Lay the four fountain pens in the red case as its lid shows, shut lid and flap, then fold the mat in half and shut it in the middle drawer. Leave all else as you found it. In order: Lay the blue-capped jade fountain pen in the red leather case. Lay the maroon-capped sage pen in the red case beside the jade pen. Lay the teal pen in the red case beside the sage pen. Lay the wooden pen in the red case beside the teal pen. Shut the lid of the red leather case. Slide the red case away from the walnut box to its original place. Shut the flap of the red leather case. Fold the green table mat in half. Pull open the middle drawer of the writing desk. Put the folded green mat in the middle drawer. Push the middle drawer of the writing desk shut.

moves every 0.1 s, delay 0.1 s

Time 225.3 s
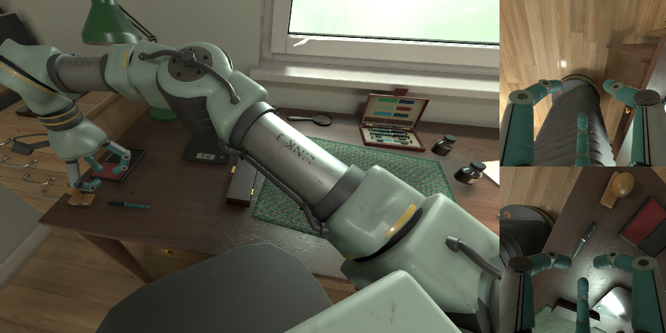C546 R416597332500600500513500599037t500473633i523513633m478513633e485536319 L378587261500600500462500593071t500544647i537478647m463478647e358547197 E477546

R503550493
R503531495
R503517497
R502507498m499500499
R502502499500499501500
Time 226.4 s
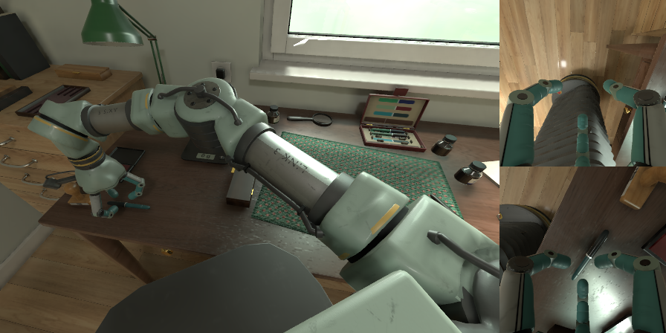C546 R416614330500600500512500599038t500473633i524513633m476514632e486545321 L378587261500600500462500593071t500544647i537478647m463478647e358547197 E477546

R503529513m504498500
R503529510t500501499i498498498m502499499
R502520505501500500500t500501500i500499500m501499500
Rt500500499i498498498m502499499
R502503500t500500501i500500501m500500501
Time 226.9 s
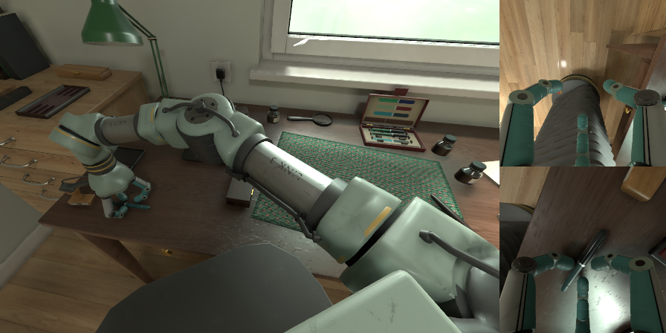C546 R417624334500600500512500599028t500478632i519511632m481511632e485552320 L378587261500600500462500593071t500544647i537478647m463478647e358547197 E477546

hold
Ri501501501m500500501
hold
Rt500504500i496498500m503498500
Rt500505500m504497500
Rt500505500i496497500m504497500
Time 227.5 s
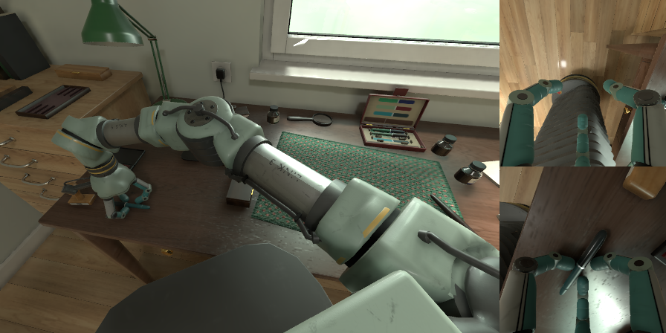C546 R417625334500600500512500599022t500481633i516509633m483510633e485552321 L378587261500600500462500593071t500544647i537478647m463478647e358547197 E477546

Rt500504500i496497500m504498500
Rt500499500i496497500m504498500
Ri500500499m505497500
Rm505497500
Ri501501500m505497500
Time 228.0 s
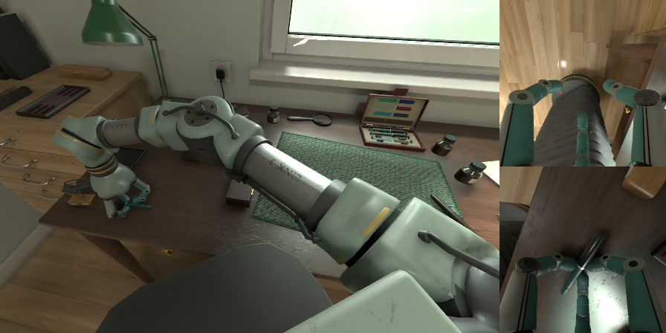C546 R417625334500600500513500599016t500481633i514508632m489507633e485552321 L378587261500600500462500593071t500544647i537478647m463478647e358547197 E477546

Rm505497500
Rt500502499i498499499m501499498
Rt500505498i495497497m503498497
Rm502498497
R502497499500501500500m503497498
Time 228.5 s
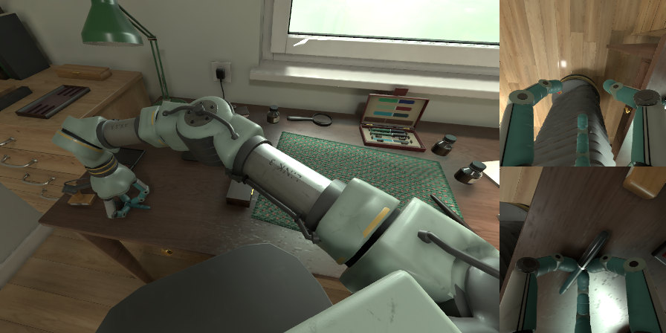C546 R417625334500600500512500599012t500482632i512508631m492506632e485552321 L378587261500600500462500593071t500544647i537478647m463478647e358547197 E477546

R503486500500502500500i498498499
R505473501500504500500
R513457504501513500500t500504498
R523445507501523500500
R533437511502534500500
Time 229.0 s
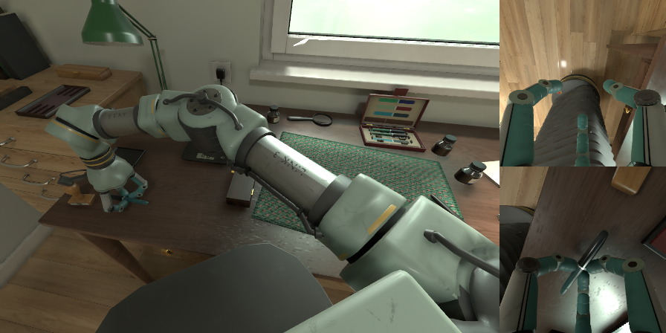C546 R419614335500600501523499597011t500482633i512507631m492506632e489544323 L378587261500600500462500593071t500544647i537478647m463478647e359547197 E477546

R540434514502542500500
R546437516503546501500m501496498e544459522
R551443518503548501500e548464521
R558455520503549501500e554471522
R563466523503549502500e558478522
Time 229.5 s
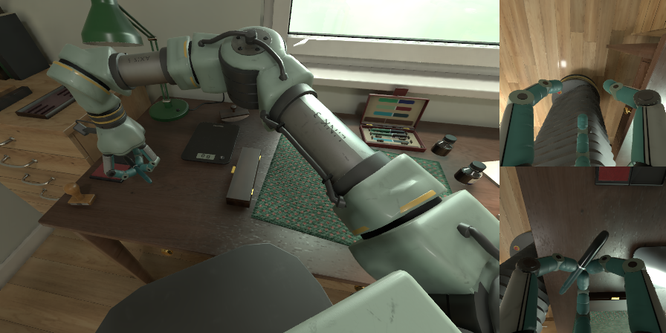C546 R437591342500600505574497567011t500482633i512507631m492505632e507528332 L378587261500600500462500593071t500544647i537478647m463478647e358547197 E477546

R569479525503549502500e564488523
R573489527503548502500
R576495528503548503500
R577498528503548503500i500497499
R577498529504548504500
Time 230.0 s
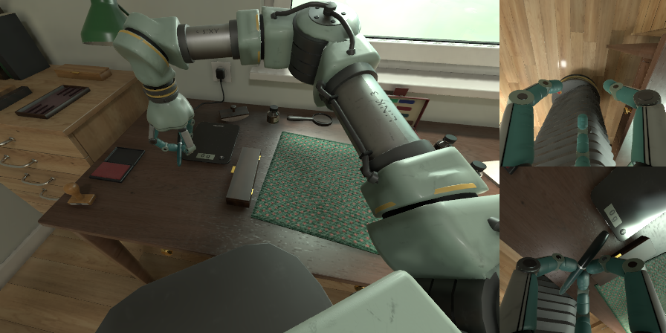C546 R464586352501600508600498508011t500482633i512507631m492505632e534525341 L377587261500600500462500593071t500544647i537478647m463478647e358547197 E477546

R577499528504548504500
R577499529504548504500
R577499529504548504500
R577499529503548505500
R577499529504548505500
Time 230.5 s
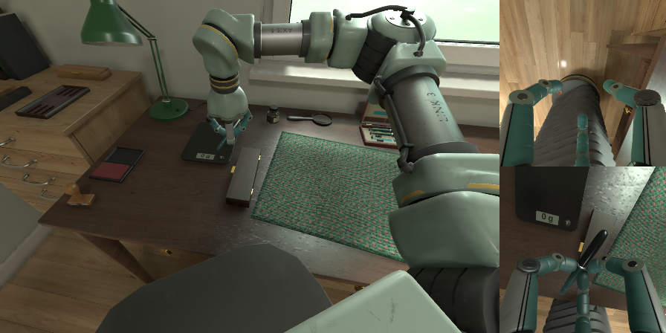C546 R494586364502599513584505446012t500482633i512507631m492505632e562527341 L377587261500600500462500593071t500544647i537478647m463478647e358547196 E477546

R578499528504548506500
R578499528504547506500
R578499528504547507500
R577499529504547507500
R576499528504546507500
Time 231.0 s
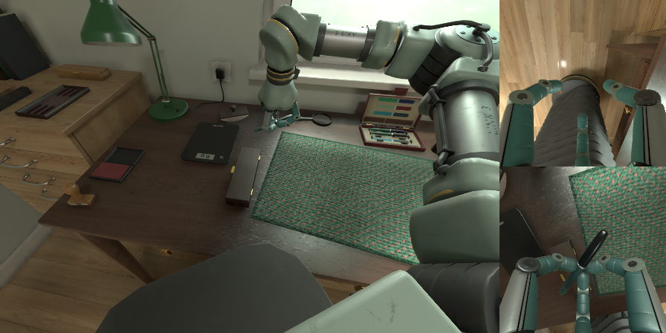C546 R524586375502599516534515407012t500482633i512507631m492505632e586532335 L377587261500600500462500593071t500544647i537478647m463478647e358547196 E477546

R572499527504544507500
R561499522504538506500t500505497i500498500m500496499
R547499517503529505500 L500499499
R529499510502518503500
R515499505
